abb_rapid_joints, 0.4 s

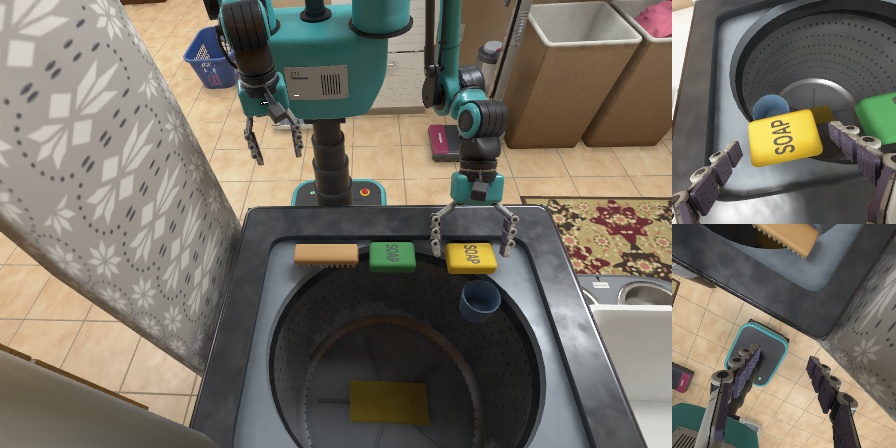R joints -17 31 149 0 90 0, 465 -45 138, 0 0 -100, 28 -96 0, 70. L joints 20 60 165 13 57 -24, 647 344 22, 58 0 -82, 0 -100 0, 116. Torso joints 341. Camera 1040 142 629, -61 -9 -79, -5 100 -7
T_ROB_R: MoveAbsJ [-17.0,31.0,148.9,0.0,89.8,0.5], vmax, fine, tool0;
T_ROB_R: g_MoveTo 69.8;
T_ROB_L: MoveAbsJ [19.6,60.3,164.5,13.5,56.8,-23.8], vmax, fine, tool0;
T_ROB_L: g_MoveTo 116.0;
Set_torso [341.3];

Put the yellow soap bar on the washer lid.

T_ROB_L: MoveAbsJ [19.8,52.0,160.4,13.6,56.9,-24.0], vmax, fine, tool0;
